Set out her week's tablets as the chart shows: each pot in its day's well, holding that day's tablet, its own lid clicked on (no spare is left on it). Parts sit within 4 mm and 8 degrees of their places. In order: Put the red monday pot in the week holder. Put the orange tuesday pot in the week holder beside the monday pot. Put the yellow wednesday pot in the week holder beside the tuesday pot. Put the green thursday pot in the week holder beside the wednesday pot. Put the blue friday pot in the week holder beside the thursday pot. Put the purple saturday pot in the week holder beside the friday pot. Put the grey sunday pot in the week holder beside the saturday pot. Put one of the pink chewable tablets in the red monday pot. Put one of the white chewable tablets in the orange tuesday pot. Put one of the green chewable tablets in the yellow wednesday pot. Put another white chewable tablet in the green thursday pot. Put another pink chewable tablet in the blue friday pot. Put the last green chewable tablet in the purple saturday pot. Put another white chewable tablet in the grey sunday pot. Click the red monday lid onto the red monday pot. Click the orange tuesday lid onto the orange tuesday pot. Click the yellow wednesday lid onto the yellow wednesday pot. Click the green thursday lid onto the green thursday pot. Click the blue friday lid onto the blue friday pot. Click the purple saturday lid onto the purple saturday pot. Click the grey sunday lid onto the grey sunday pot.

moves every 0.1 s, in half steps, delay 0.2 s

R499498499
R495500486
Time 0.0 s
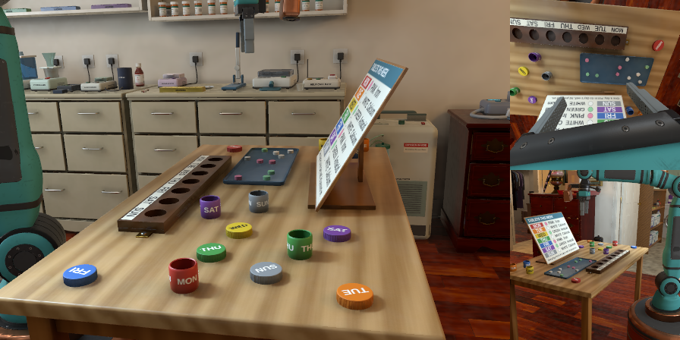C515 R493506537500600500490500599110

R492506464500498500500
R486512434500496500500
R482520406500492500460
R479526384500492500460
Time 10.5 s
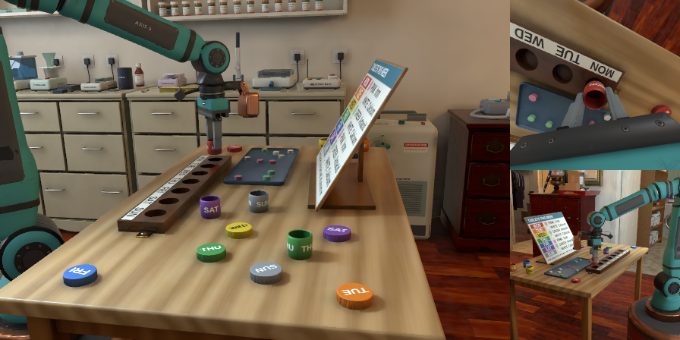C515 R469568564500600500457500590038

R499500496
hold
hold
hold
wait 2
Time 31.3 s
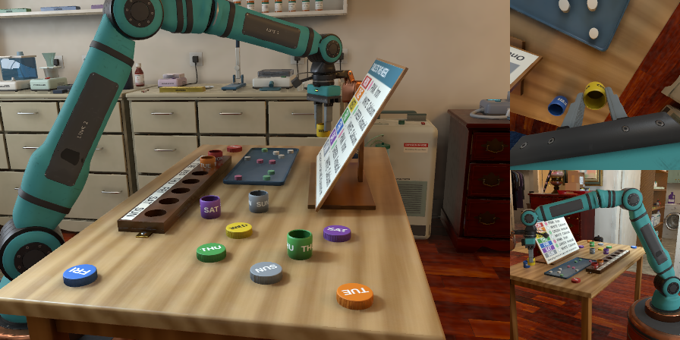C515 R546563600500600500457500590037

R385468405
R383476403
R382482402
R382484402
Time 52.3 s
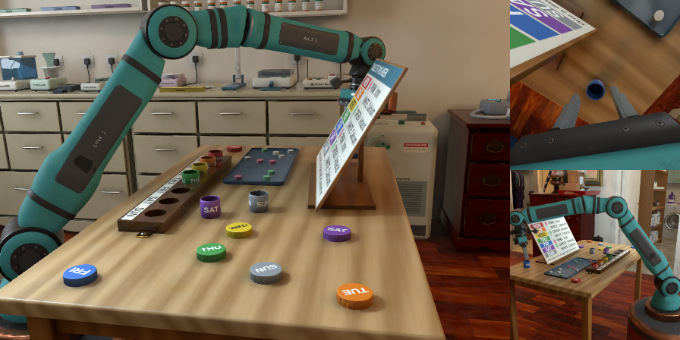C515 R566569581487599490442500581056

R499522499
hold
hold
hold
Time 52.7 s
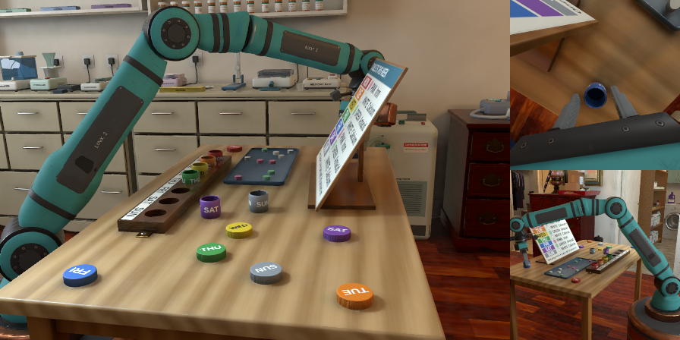C515 R566576581486599490442500581056

hold
R497496497500500500460
R497496497500500500460
R497496497500500500460
R499498499500500500463
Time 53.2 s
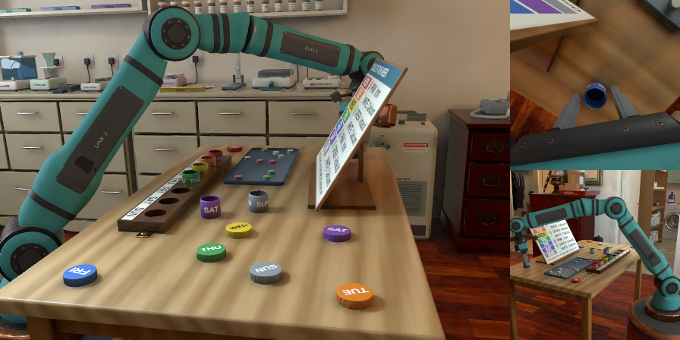C515 R566577581486599490442500581046

hold
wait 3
R497474500
R493450501
R481414506
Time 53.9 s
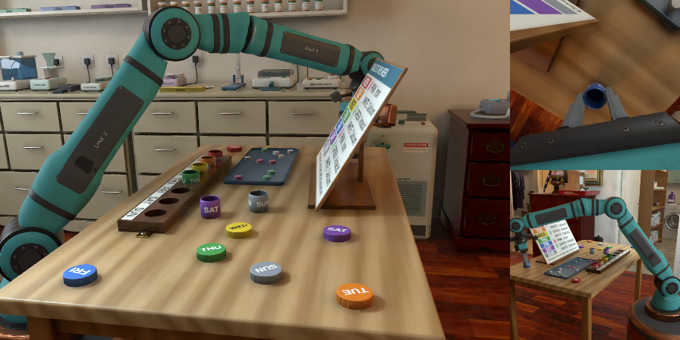C515 R566576581486599490442500581037

R465396512500498500500
R434402525500496503500
R403422533498496504500
R377448522
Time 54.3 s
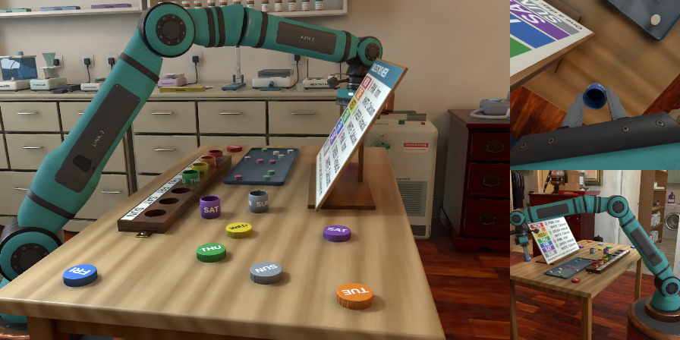C515 R562563583486599490441500581037

R364466498
R363480462500498503500
R370488434
R379492413
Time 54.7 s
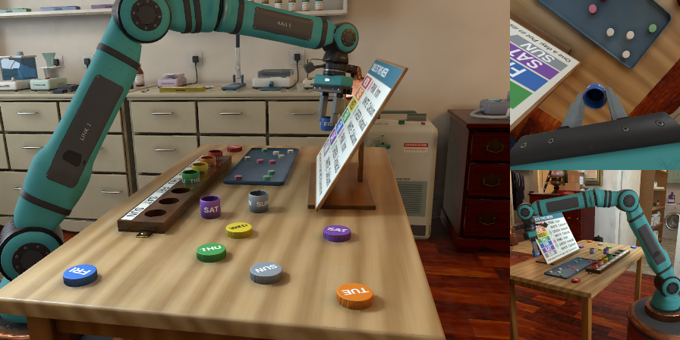C515 R543556584485598488440500580037

R383494403500500500500
R388494396
R391496394
R394498391
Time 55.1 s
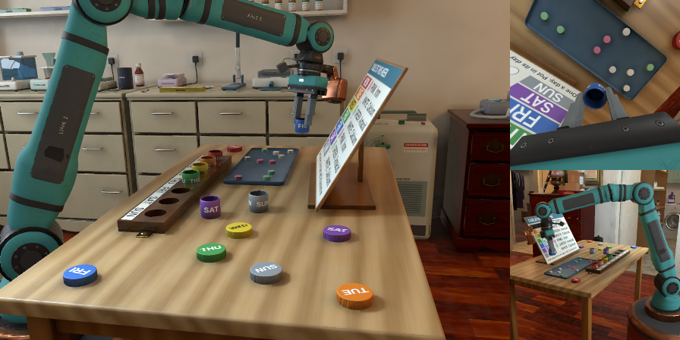C515 R524556570485598489440500580037

R395498390500502500500
R397500388
R397498388501502499500
R397500388
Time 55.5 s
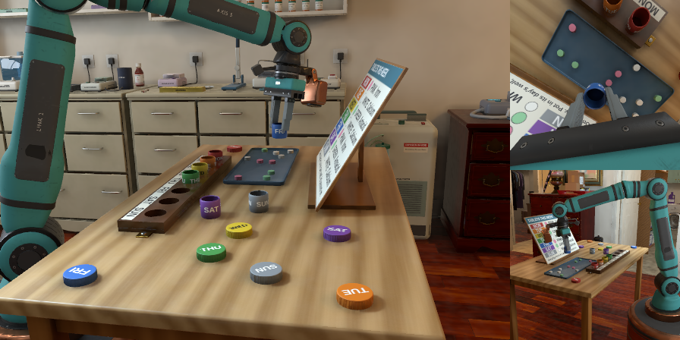C515 R508556553485598489440500580037

R397500388
R397500388
R398500390
R398500390
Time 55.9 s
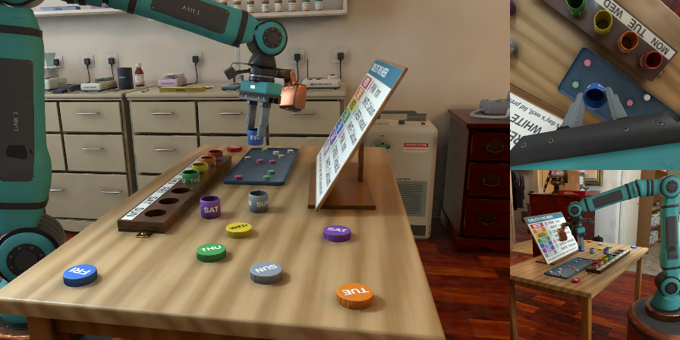C515 R492556535486598490440499580037

R398500390499502499500
R397502388
R397504388
R397508388
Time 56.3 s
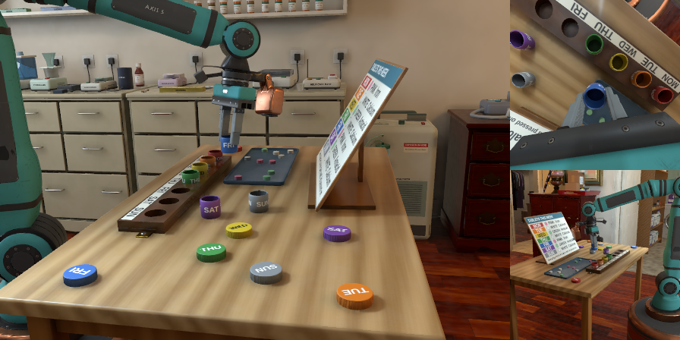C515 R477557518486599490441500581037

R401514393500500500500
R410528406
R425544422
R449550446
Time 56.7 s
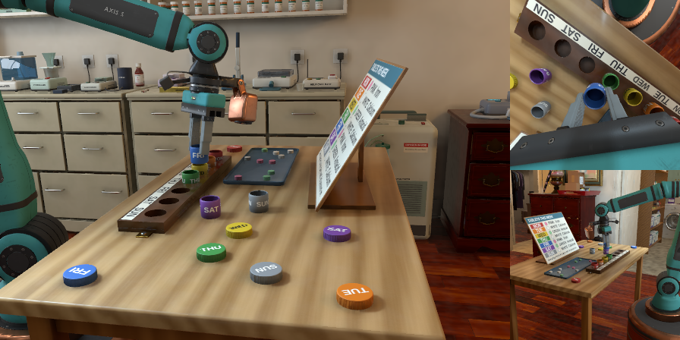C515 R461559501486599491441499581037

R472546469
R487530485
hold
hold
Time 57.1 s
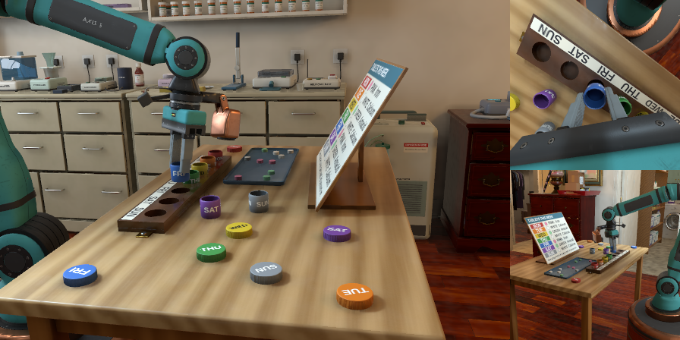C515 R455567494486599490441500581037

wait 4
R500500503
hold
hold
hold
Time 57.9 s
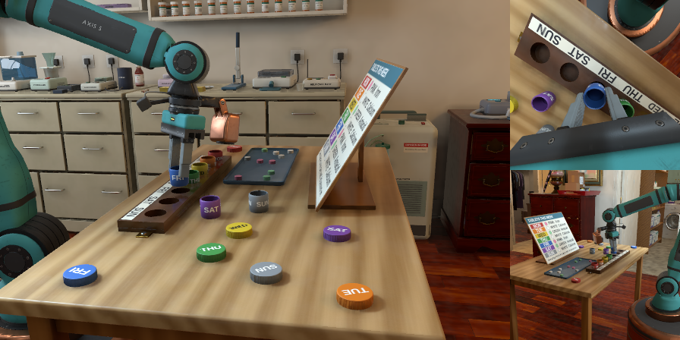C515 R455567494486599490441500581037

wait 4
R497508500
R497518500
R497524500
R499524501
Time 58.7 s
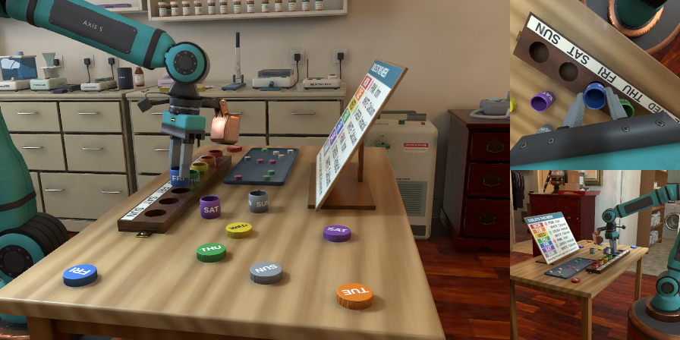C515 R455569494486599490441500581037

R499520501
R499518501
R500518500
R499516499
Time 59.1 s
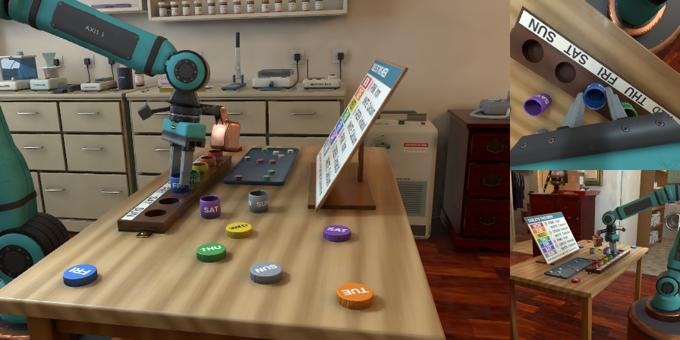C515 R455572494486599490441500581037

hold
R497504500
hold
hold
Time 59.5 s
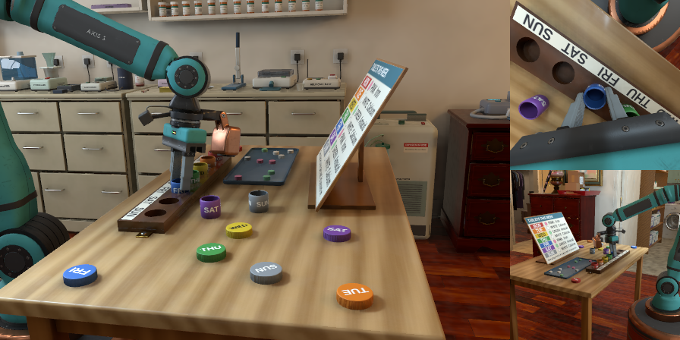C515 R455575494486599490441500581037

R499500501500500500513
hold
hold
hold
R499498499
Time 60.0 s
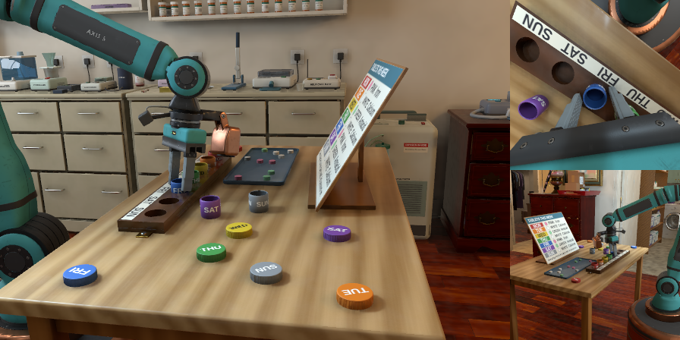C515 R455575494486599490441500581050

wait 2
R499478499
R500458497
R508434488500504497500
R518426473503506495506
R537436448505512490500
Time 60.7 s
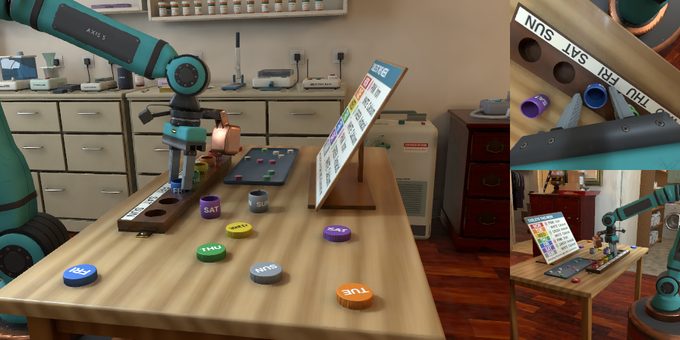C515 R455572494486599490441500581050

R554458425508514488500
R566480409509518486500
R570496402509518484500
R564508407508518485500
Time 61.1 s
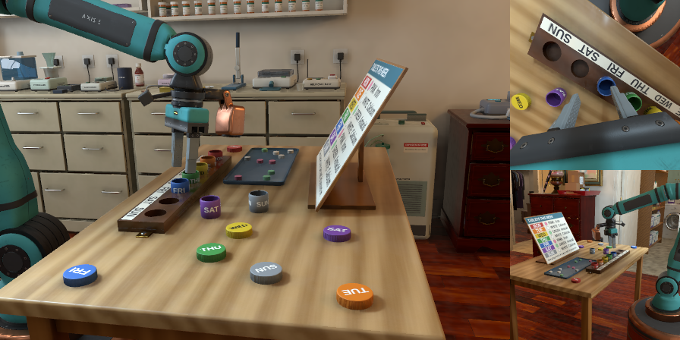C515 R461562486490599494446500584056

R555516418506516486500
R540524443503512489500
R525528464
R511524485
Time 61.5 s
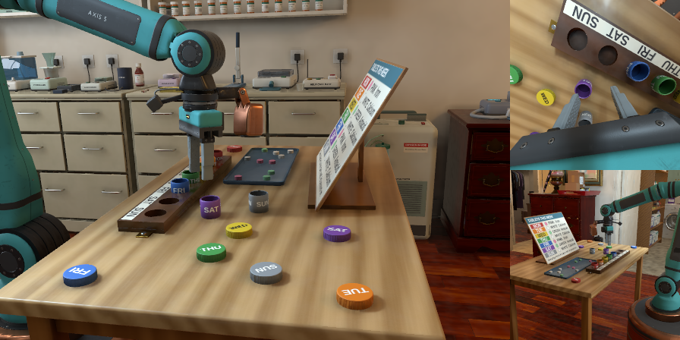C515 R471564472498600500455499589056

R502516496
hold
R499502501
hold
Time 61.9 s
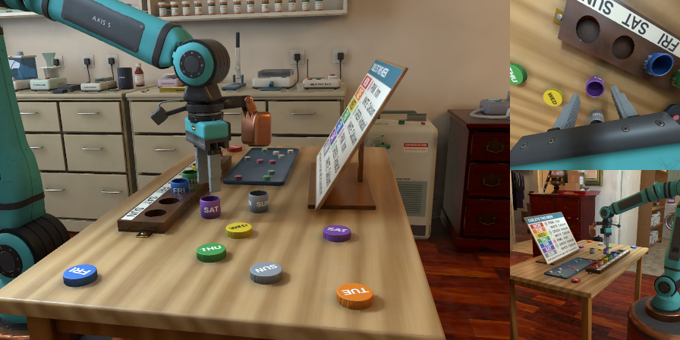C515 R474567469500600500456500590056

hold
R497528500
R497554500
R497562500
R499548501
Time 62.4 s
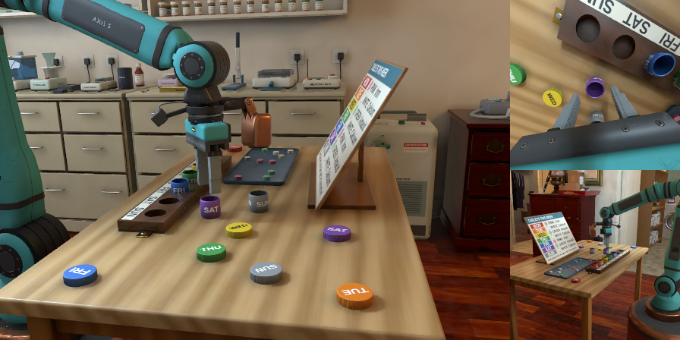C515 R473569469500600500456500590056

R499524501
hold
hold
hold
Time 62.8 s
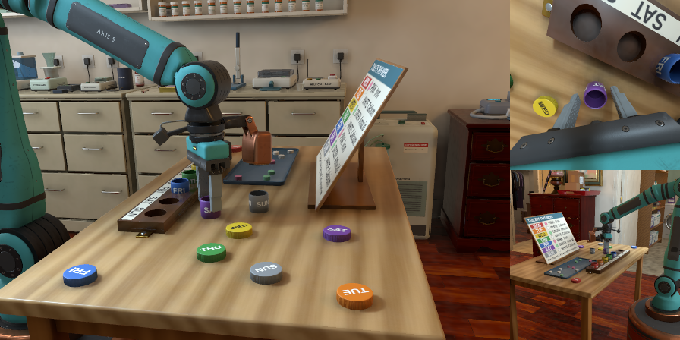C515 R473577469500600500456500590056

R499498499500500500460
R497498500500500500460
R497498500500500500460
R499498501500500500462
